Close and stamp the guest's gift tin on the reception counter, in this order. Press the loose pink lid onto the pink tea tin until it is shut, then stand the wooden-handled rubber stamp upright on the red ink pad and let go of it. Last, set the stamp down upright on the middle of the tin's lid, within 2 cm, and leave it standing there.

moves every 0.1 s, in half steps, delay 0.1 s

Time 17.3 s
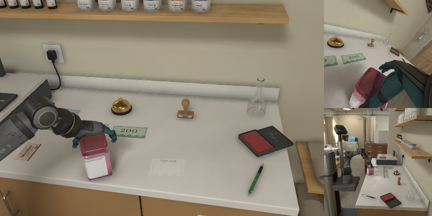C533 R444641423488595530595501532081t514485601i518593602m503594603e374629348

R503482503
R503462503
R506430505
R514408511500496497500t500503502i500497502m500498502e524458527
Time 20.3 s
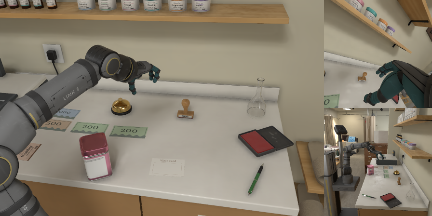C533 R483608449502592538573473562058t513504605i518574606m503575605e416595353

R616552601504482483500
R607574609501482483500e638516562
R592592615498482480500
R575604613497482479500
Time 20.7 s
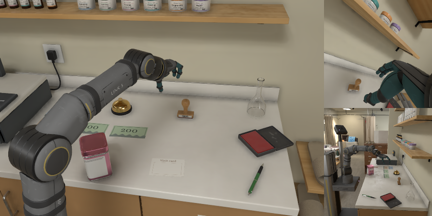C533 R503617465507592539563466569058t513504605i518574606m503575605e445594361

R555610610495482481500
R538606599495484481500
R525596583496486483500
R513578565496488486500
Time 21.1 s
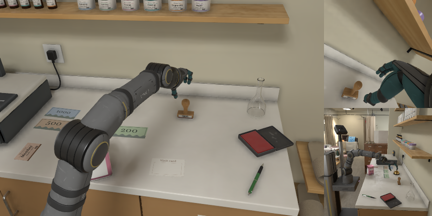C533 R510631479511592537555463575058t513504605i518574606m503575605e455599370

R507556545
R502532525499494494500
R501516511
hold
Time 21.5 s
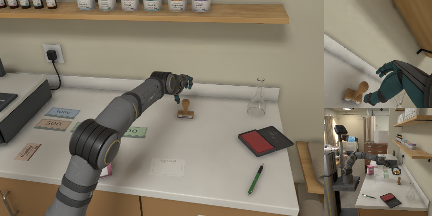C533 R511640486514592536549461578058t513504605i518574606m503575605e460604377

hold
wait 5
R500498497
hold
hold
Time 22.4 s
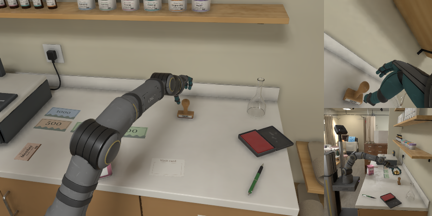C533 R511641486514592537549461578058t513504605i518574606m503575605e460604377

R500500500
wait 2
R504512508t500503500i500498500m500496500
R509528515t500507500i500494500m500495500
R515550526t500504500i500491500m500495500
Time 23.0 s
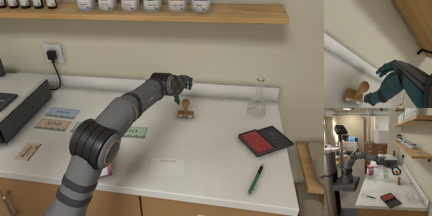C533 R511641487514592537549461578056t513505605i518573606m503573605e460605378

R517562532t500504500i500497500m500495500
R516564531t500504500i500496500m500495500
R511554525
R507534516500500500500t500499500i500499500m500499500
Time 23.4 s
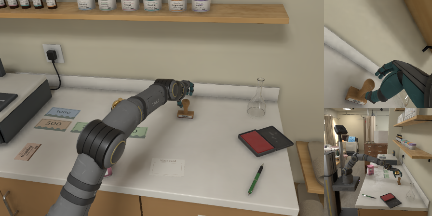C533 R514650491514592536549461578044t513511605i518567606m503567605e463609383

R504518508t500503499i500496499m500498499
Rt500501500i500499500m500499500
Rt500503500i500497500
Rt500507500i500495500m500497500
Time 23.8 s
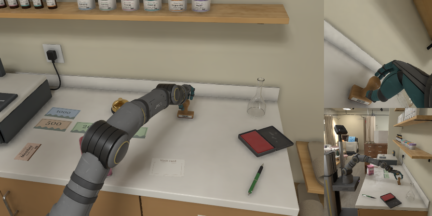C533 R514653493514592536549462578040t513513604i518564605m503566605e463610384

Rt500504500m500495500
Rt500509500i500494500m500490500
Rt500504500i500495500m500495500
Rt500504500i500495500m500495500
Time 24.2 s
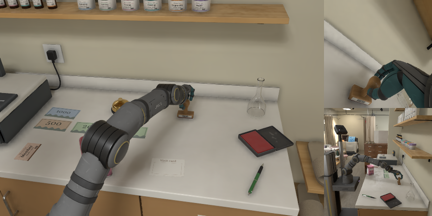C533 R514653493514592536549461578028t513519605i518559606m503559605e463610384

Rt500501500i500498500m500500499
Rt500506499i500496499m500499500
Rt500509498i500494498m500498499
hold
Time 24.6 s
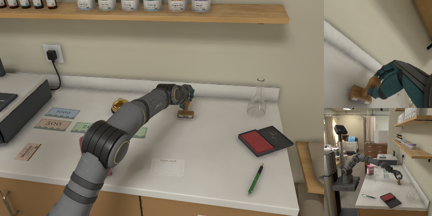C533 R514653493514592536549461578025t513519605i518558606m503557605e463610384

Rt501509498i499493498m500497499
hold
hold
R504484495500504500500
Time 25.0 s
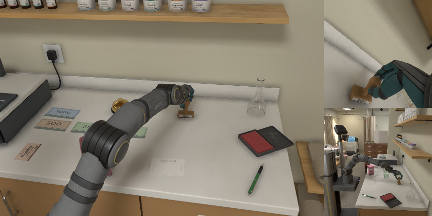C533 R514653493514592536549461578025t512520605i517558605m503557605e463610384

R509468492500510500500
R522446482500520500500
R537432471500528500500
R561438451500536500500
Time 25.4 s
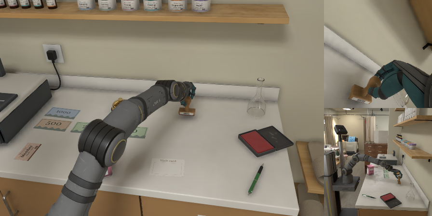C533 R517647490517592535555462574025t513520605i517558605m503556605e461609384

R582450435500542500500
R596470424500544500500
R607482417500546500500
R608490416500544500500
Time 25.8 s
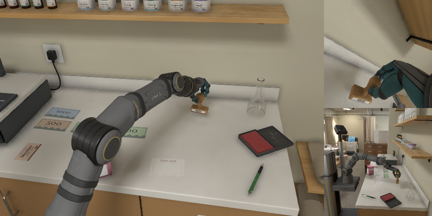C533 R530641480524592531570462561025t513520605i517558605m503556605e459607383

R610496414498544499500
R611498412498544499500
R611502412498544499500
R611504412500542500500
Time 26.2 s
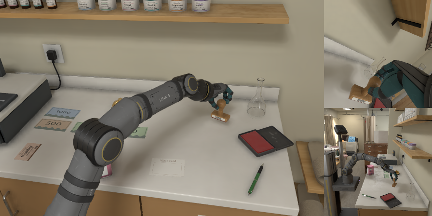C533 R545641468529592525580462546025t513520605i517558605m503556605e460608383

R610508414500542500500
R602512420501538498500
R592514428500534497500
R573514443500526497500
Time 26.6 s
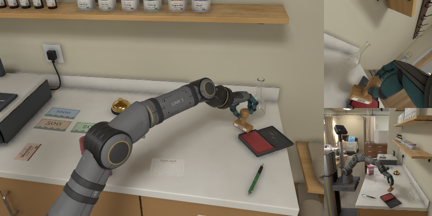C533 R561642455534592518588462528025t513520605i517558605m503556605e464611384

R553512461498520499500
R532508477
hold
hold
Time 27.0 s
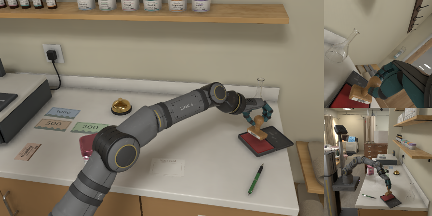C533 R570644449536592514590462518025t513520605i517558605m503556605e468615385

hold
hold
R501514498
R503528497
R503536497
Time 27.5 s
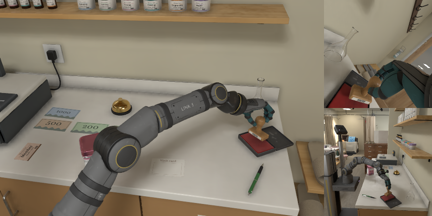C533 R570644448537592514590461518025t513520605i517558605m503556605e469615385

R501536498
R501526498
hold
hold
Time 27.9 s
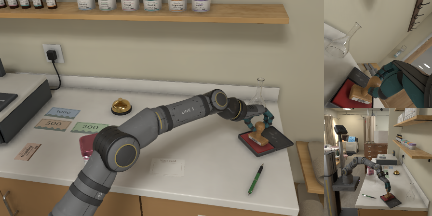C533 R571650448537592514590461518025t513520605i517558605m503556605e468615386

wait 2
Rt501504499i500497499m500499500
Rt500499500i500499500m500499500
Ri500501500m500501500
Rt500498500i500501500m500502500
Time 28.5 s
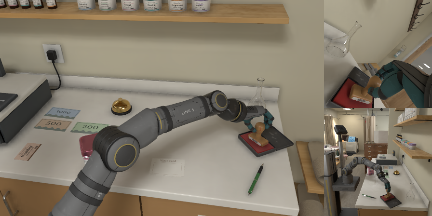C533 R571650448537592514590461518026t513519604i518559605m503557605e468615386

Rt500498500i500502500m500503500
Rt500497500i500503500m500503500
Rt500495500i500505500m500506500
hold
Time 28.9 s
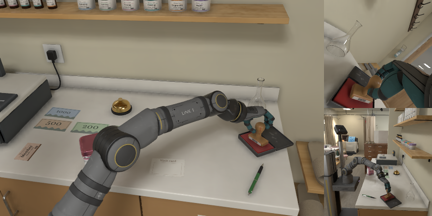C533 R571651448536592514590461518031t513517604i518561605m503560605e468615386

Rm500504500
Rt500499500
R497494500t500496500i500504500m500505500
R494484498t500492500i500508500m500508500
R490472497t500493500
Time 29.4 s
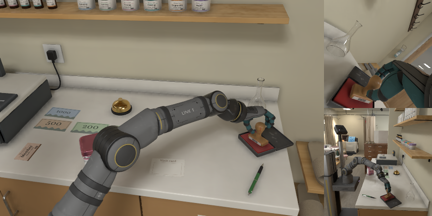C533 R571650448537592514590461518042t513512604i518566605m503567605e468615386

R484458494
R482454493
R484458494
R488470495
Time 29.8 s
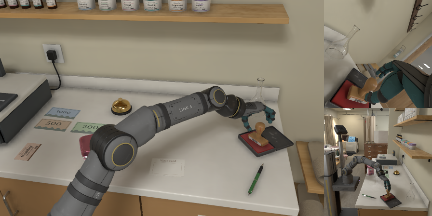C533 R569646447537592514590461518053t512507604i518572605m503572605e467613385

hold
hold
hold
R500498500
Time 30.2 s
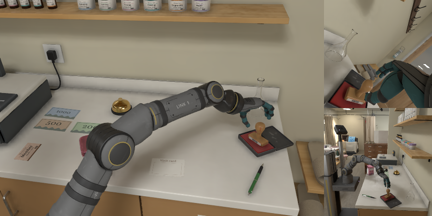C533 R567642446536592514590461518053t512506604i518572605m503572605e465612384

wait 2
R504508501t500501500m500499500
R510516503t500506500i500497500
R516530506t500503500i500498500m500498500
R518538507t500505500i500495500m500495500e519518505
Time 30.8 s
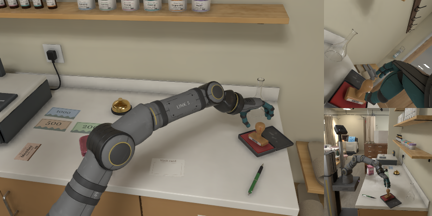C533 R568643447536592514590461518052t513507604i518572605m503572605e466612384

R518540507t500504500i500495500
R513532506i500495500m500495500
R509522505t500503500i500498500m500499500
Rt500507499i500496499m500498499
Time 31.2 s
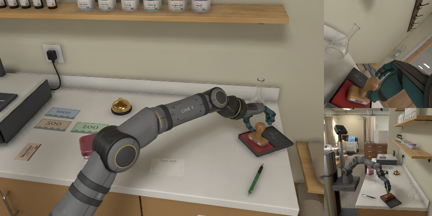C533 R570648447536592514591461518042t513513605i518567605m503567605e468615385

R502504501t500501500i500499500m500499500
Rt500504500i500496500m500498500
Ri500496501m500496501
Rt500508500i500491500m500491500
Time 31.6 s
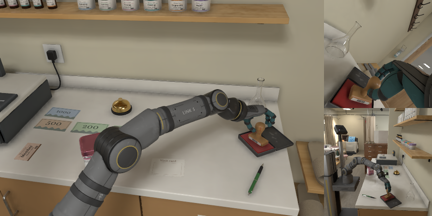C533 R571650448536592514590461518035t513517604i518563605m503565605e469616385

Rt500504500i500495500m500489500
Rt500504500i500494500m500495500
Rt500498500i500499500m500496500
Rt500505499i500496499m500501500
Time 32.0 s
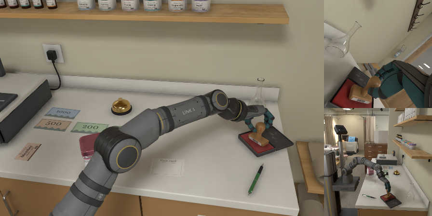C533 R571650448537592514590461518026t513519605i518558606m503557605e469615385

Rt501509498i500494498m500499499
Rt501511498
Ri500494499m500498499
hold
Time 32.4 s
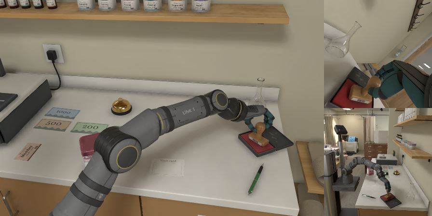C533 R571650448536592514590461518025t513520604i518558605m503557605e469616385

Ri499493498
hold
hold
R496482499
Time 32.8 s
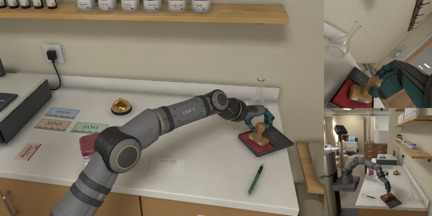C533 R571650448536592514590461518024t513520605i517558605m503557605e469616385

R488462498
R480428496
R469402493
R449386489
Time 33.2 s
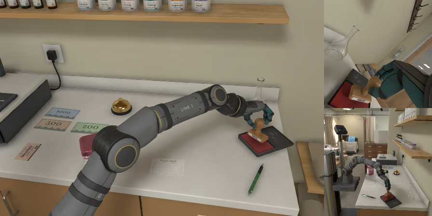C533 R569644448537592514590461518024t513520605i517558605m503557605e468614384

R427386484
R397408480
R375434475
R361458471
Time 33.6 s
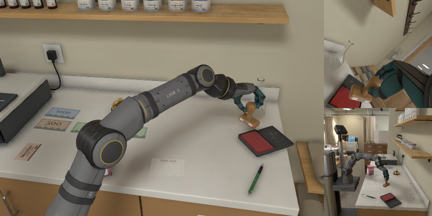C533 R556627445537592514590461518024t513520605i517558605m503557605e458604378

R353472467
R352480466
R350482468
R350482468
